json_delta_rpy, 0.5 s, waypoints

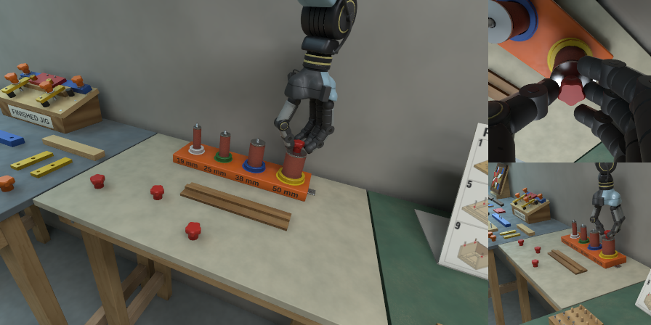R 634 -486 142, 0 -1 -100, 38 -93 1, 25, tips 0 -23 176, 30 16 176, 0 25 179, -30 17 176. Camera 49 -370 384, 87 2 -49, 9 -99 12

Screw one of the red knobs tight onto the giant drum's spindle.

{"arm": {"position": {"x": 1.2, "y": 0.1, "z": 1.8}, "rotation": {"roll": 0.2, "pitch": -0.5, "yaw": -17.3}, "grip": 0.18, "thumb": {"thumb_x": 0.0, "thumb_y": -0.9, "thumb_z": 0.0}, "index": {"index_x": 0.0, "index_y": 1.0, "index_z": 0.0}, "middle": {"middle_x": 0.0, "middle_y": 1.3, "middle_z": 0.3}, "ring": {"ring_x": 0.0, "ring_y": 0.6, "ring_z": 0.0}}}
